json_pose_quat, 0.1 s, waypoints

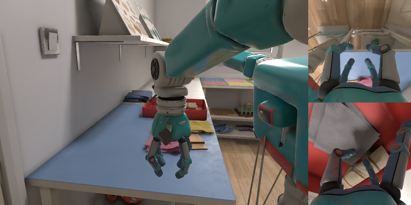R 496 -611 49, 1 1 -100, -5 -100 -1, 28, tips 0 -21 123, 96 0 109, 0 21 123, -93 0 111. L 424 224 120, -1 1 -100, 74 67 0, 43, tips 0 29 123, 28 0 123, 0 -28 123, -28 0 123. Base. Camera 405 646 371, 12 -96 -24, -99 -13 0
{"right": {"position": [0.496, -0.611, 0.049], "rotation": [0.003, -1.000, 0.027, -0.004], "gripper": 0.028, "thumb": [0.000, -0.021, 0.123], "index": [0.096, 0.000, 0.109], "middle": [0.000, 0.021, 0.123], "ring": [-0.093, 0.000, 0.111]}, "left": {"position": [0.424, 0.224, 0.120], "rotation": [0.004, -0.405, -0.915, -0.002], "gripper": 0.043, "thumb": [0.000, 0.029, 0.123], "index": [0.028, 0.000, 0.123], "middle": [0.000, -0.028, 0.123], "ring": [-0.028, 0.000, 0.123]}, "base": [0.000, 0.000, 0.000]}

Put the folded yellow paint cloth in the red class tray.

{"right": {"position": [0.496, -0.611, 0.054], "thumb": [0.000, -0.020, 0.123], "middle": [0.000, 0.020, 0.123], "ring": [-0.096, 0.000, 0.109]}, "left": {"position": [0.423, 0.225, 0.120], "rotation": [0.004, -0.401, -0.916, -0.004], "gripper": 0.044, "middle": [0.000, -0.029, 0.123]}}
